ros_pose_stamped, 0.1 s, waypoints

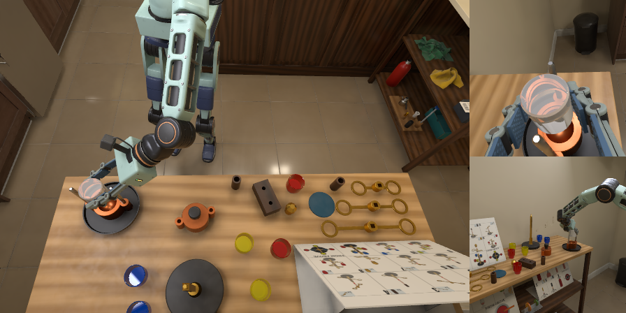R 728 16 142, 41 -71 -58, -86 -50 0, 53. Camera 900 365 774, -48 -3 -88, -18 98 7
pose: {position: {x: 0.7282, y: 0.0165, z: 0.1417}, orientation: {x: 0.770, y: -0.442, z: 0.399, w: 0.232}}
gripper: {position: 0.0532}

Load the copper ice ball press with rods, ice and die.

pose: {position: {x: 0.7279, y: 0.0174, z: 0.1127}, orientation: {x: 0.772, y: -0.438, z: 0.398, w: 0.230}}
gripper: {position: 0.0435}
